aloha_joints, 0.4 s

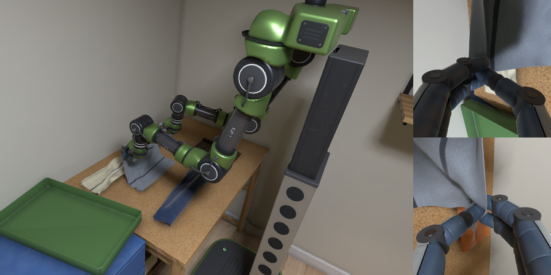R joints -22 14 86 -1 -94 14, 626 -30 158, 71 10 -70, 69 10 72, 0, tips 0 -5 145, 12 2 147, -12 2 146. L joints 0 7 95 1 -96 -10, 619 206 159, 71 -12 -70, -69 12 -72, 0, tips 0 2 144, 12 0 145, -12 -2 146. Torso joints 759. Base. Camera -141 962 939, 37 -77 -52, -86 -50 13
[0.009, 0.124, 1.652, 0.016, -1.674, -0.177, 0.00, 0.000, 0.002, 0.144, 0.012, 0.000, 0.145, -0.012, -0.002, 0.146, -0.382, 0.236, 1.504, -0.023, -1.640, 0.236, 0.00, 0.000, -0.005, 0.145, 0.012, 0.002, 0.147, -0.012, 0.002, 0.146, 0.759, 0.000, 0.000, 0.000]

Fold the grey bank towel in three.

[0.008, 0.197, 1.471, 0.014, -1.580, -0.180, 0.00, 0.000, -0.018, 0.132, 0.012, 0.016, 0.136, -0.012, 0.016, 0.136, -0.360, 0.308, 1.315, -0.019, -1.536, 0.217, 0.00, 0.000, 0.017, 0.132, 0.012, -0.018, 0.136, -0.012, -0.015, 0.137, 0.759, 0.000, 0.000, 0.000]
